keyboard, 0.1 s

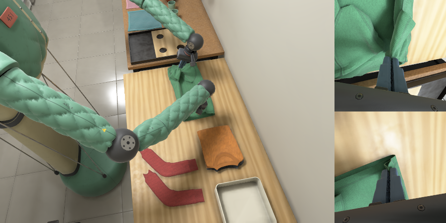R 46 1029 671, -40 92 -5, -91 -40 -14, 3. L 20 984 987, -37 92 12, -93 -37 1, 2. Base. Camera 1073, -5 83 56, 100 6 0

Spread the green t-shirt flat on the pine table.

R> d4 f2 j2 L> d10 f6 w2 e3 j2
